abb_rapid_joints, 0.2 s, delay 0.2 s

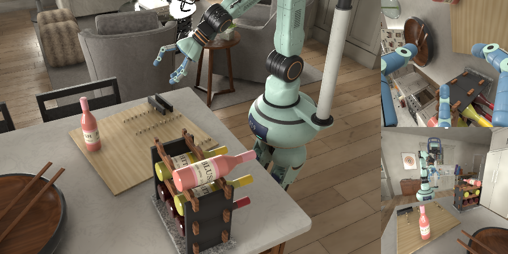R joints -8 -6 115 -29 24 -120, 531 20 359, 72 -10 -68, -57 47 -67, 85, tips 0 -51 147, 44 25 147, -44 25 147. Torso joints 320. Base. Camera 928 1061 954, -33 -73 -60, -90 43 -2
MoveAbsJ [-7.6,-6.0,114.7,-29.3,24.1,-119.6], vmax, fine, tool0;
g_MoveTo 85.3;
Set_thumb [0.0,-50.8,146.7];
Set_index [44.0,25.4,146.7];
Set_middle [-43.6,25.3,146.6];
Set_torso [320.3];
Set_base [0.0,0.0,0.0];

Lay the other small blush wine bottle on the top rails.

MoveAbsJ [-0.9,-1.7,111.4,-17.9,21.6,-125.4], vmax, fine, tool0;
g_MoveTo 85.9;
Set_thumb [0.0,-51.0,146.7];
Set_index [44.2,25.0,146.7];
Set_middle [-44.3,26.0,146.5];
